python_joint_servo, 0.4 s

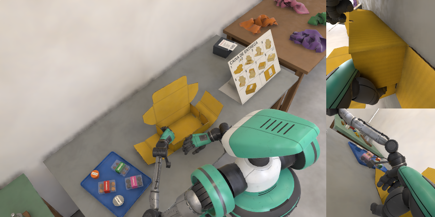R joints 37 36 -60 120 62 -34 -19, 368 104 63, 13 50 -86, 20 83 52, 37, tips 15 21 125, 21 73 125, 4 73 125, -12 73 122, -30 75 109. L joints 17 49 -25 114 51 -34 -71, 551 176 42, 81 9 -58, -11 99 0, 0, tips 16 -43 122, 20 -55 125, 4 -55 125, -13 -54 122, -28 -54 109. Torso joints 232. Base. Camera -263 486 1378, 58 -23 -78, -46 -89 -7
right.servo_j([0.652, 0.633, -1.041, 2.093, 1.074, -0.591, -0.328])
right.gripper.move(0.037)
right.move_thumb(0.015, 0.021, 0.125)
right.move_index(0.021, 0.073, 0.125)
right.move_middle(0.004, 0.073, 0.125)
right.move_ring(-0.012, 0.073, 0.122)
right.move_little(-0.030, 0.075, 0.109)
left.servo_j([0.295, 0.847, -0.442, 1.986, 0.895, -0.586, -1.239])
left.gripper.move(0.000)
left.move_thumb(0.016, -0.043, 0.122)
left.move_index(0.020, -0.055, 0.125)
left.move_middle(0.004, -0.055, 0.125)
left.move_ring(-0.013, -0.054, 0.122)
left.move_little(-0.028, -0.054, 0.109)
torso.move(0.232)
base.move(0.000, 0.000, 0.000)

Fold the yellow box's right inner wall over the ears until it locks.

right.servo_j([0.719, 0.935, -0.901, 2.208, 1.534, -0.669, -0.559])
right.gripper.move(0.052)
right.move_thumb(0.015, 0.012, 0.125)
right.move_index(0.021, 0.083, 0.125)
right.move_middle(0.004, 0.083, 0.125)
right.move_ring(-0.012, 0.083, 0.122)
right.move_little(-0.027, 0.085, 0.109)
left.servo_j([0.274, 0.846, -0.445, 1.981, 0.882, -0.549, -1.255])
left.move_thumb(0.021, -0.064, 0.111)
left.move_index(0.020, -0.036, 0.116)
left.move_middle(0.005, -0.049, 0.122)
left.move_ring(-0.013, -0.053, 0.121)
left.move_little(-0.029, -0.053, 0.109)
